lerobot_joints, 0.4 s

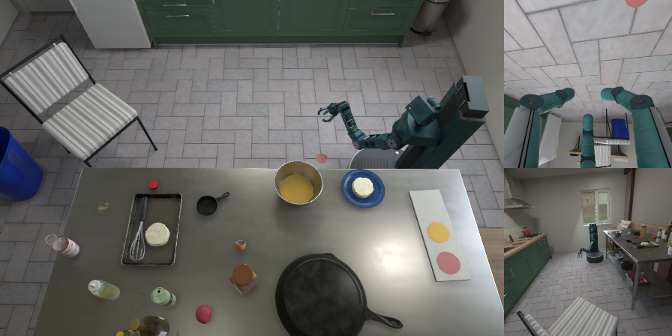R joints 46 30 102 -17 -97 -101, 473 -377 355, 59 -6 -81, 44 86 26, 48, tips 0 -33 153, 28 16 152, -28 16 153. Torso joints 55. Base. Camera 727 1158 2306, 9 -47 -88, -99 -14 -2
{"j1.pos": 46.4, "j2.pos": 29.7, "j3.pos": 102.3, "j4.pos": -17.0, "j5.pos": -96.6, "j6.pos": -100.7, "grip.pos": 32, "thumb_x.pos": 0.0, "thumb_y.pos": -32.9, "thumb_z.pos": 152.7, "index_x.pos": 27.7, "index_y.pos": 16.0, "index_z.pos": 152.5, "middle_x.pos": -27.7, "middle_y.pos": 16.0, "middle_z.pos": 152.5, "t1.pos": 54.9, "forward.pos": 0.0, "left.pos": 0.0, "turn_left.pos": 0.0}

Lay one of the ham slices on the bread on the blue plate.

{"j1.pos": 46.3, "j2.pos": 26.4, "j3.pos": 96.6, "j4.pos": -6.1, "j5.pos": -92.4, "j6.pos": -63.9, "grip.pos": 35, "thumb_x.pos": 0.0, "thumb_y.pos": -34.4, "thumb_z.pos": 152.7, "index_x.pos": 29.7, "index_y.pos": 17.1, "index_z.pos": 152.4, "middle_x.pos": -29.7, "middle_y.pos": 17.1, "middle_z.pos": 152.5, "t1.pos": 54.9, "forward.pos": 0.0, "left.pos": 0.0, "turn_left.pos": 0.0}
